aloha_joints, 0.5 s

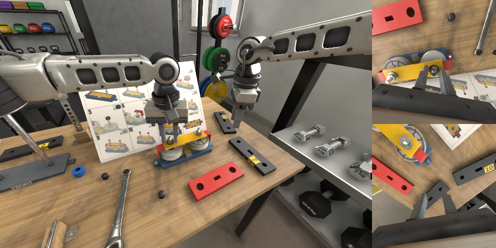R joints 125 27 -128 83 -56 76 140, 504 -169 123, 0 0 -100, 99 -16 0, 34. L joints 104 21 -96 91 103 -89 -110, 446 49 95, 0 0 -100, -2 100 0, 26. Torso joints 230. Base. Head 0 36. Camera 128 0 379, 81 0 -58, -1 -100 0
[1.808, 0.369, -1.682, 1.597, 1.791, -1.545, -1.912, 0.24, 2.179, 0.467, -2.238, 1.443, -0.974, 1.334, 2.449, 0.31, 0.230, 0.000, 0.000, 0.000, -0.006, 0.622]

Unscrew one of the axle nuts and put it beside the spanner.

[1.818, 0.368, -1.694, 1.598, 1.799, -1.535, -2.022, 0.01, 2.179, 0.466, -2.238, 1.442, -0.974, 1.335, 2.449, 0.31, 0.229, 0.000, 0.000, 0.000, -0.004, 0.621]
